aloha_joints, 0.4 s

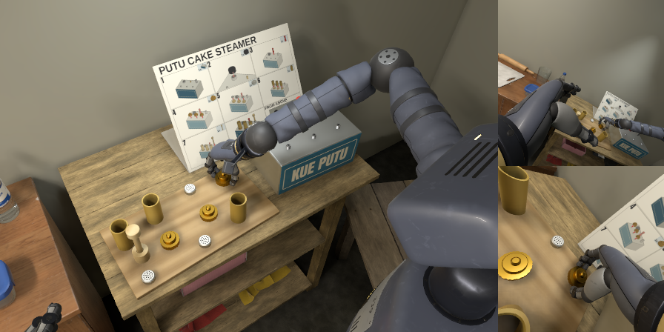R joints 101 45 -124 103 51 -47 78, 593 -216 27, 0 0 -100, 100 2 0, 43, tips 15 17 125, 24 75 125, 6 75 125, -10 40 66, -22 39 60. L joints 28 42 49 133 100 -97 73, 350 292 401, 22 -92 -32, -97 -18 -15, 96, tips 15 12 123, 21 -106 124, 4 -106 125, -13 -107 122, -28 -104 102. Torso joints 624. Camera 133 315 859, 38 -54 -75, -80 -59 2
[0.485, 0.738, 0.849, 2.329, 1.750, -1.685, 1.280, 1.00, 0.015, 0.012, 0.123, 0.021, -0.106, 0.124, 0.004, -0.106, 0.125, -0.013, -0.107, 0.122, -0.028, -0.104, 0.102, 1.765, 0.792, -2.156, 1.794, 0.895, -0.825, 1.362, 0.45, 0.015, 0.017, 0.125, 0.024, 0.075, 0.125, 0.006, 0.075, 0.125, -0.010, 0.040, 0.066, -0.022, 0.039, 0.060, 0.624]

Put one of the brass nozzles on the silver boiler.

[0.485, 0.737, 0.850, 2.329, 1.750, -1.685, 1.279, 1.00, 0.015, 0.012, 0.123, 0.021, -0.106, 0.124, 0.004, -0.106, 0.125, -0.013, -0.107, 0.122, -0.028, -0.104, 0.102, 1.772, 0.793, -2.159, 1.801, 0.891, -0.827, 1.355, 0.25, 0.016, 0.034, 0.122, 0.023, 0.067, 0.124, 0.006, 0.067, 0.124, -0.010, 0.040, 0.063, -0.021, 0.039, 0.058, 0.624]
